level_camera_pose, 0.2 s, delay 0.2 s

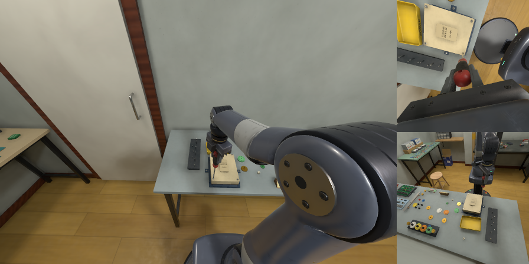R 81 472 383, 0 100 1, 50 1 -86, 31. Base. Camera 1504, 0 64 77, 100 0 0
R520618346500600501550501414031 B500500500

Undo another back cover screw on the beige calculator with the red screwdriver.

R520619346500600501490501401022
